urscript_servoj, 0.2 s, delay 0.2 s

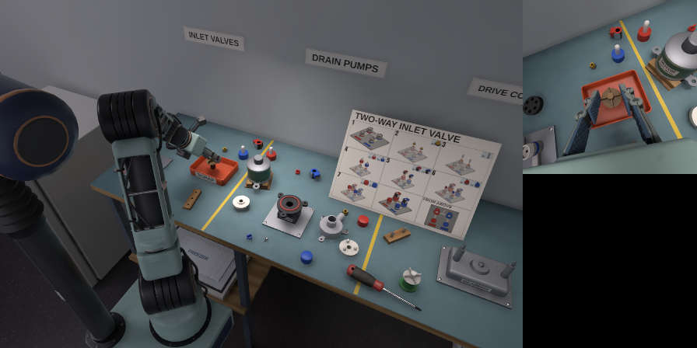R joints -41 20 -5 113 -53 28 -94, 544 240 81, 60 -6 -80, -10 -100 0, 43. Torso joints 298. Base. Camera -224 -368 868, 65 35 -68, 45 -89 -2
servoj([-0.7194, 0.3462, -0.0939, 1.9800, -0.9190, 0.4944, -1.6485])
rq_move(176)
set_torso([0.298])
set_base([0.000, 0.000, 0.0000])

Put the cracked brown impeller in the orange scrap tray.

servoj([-0.7429, 0.3814, -0.1214, 1.9958, -0.9788, 0.4576, -1.5717])
rq_move(144)
set_base([0.000, 0.000, 0.0001])
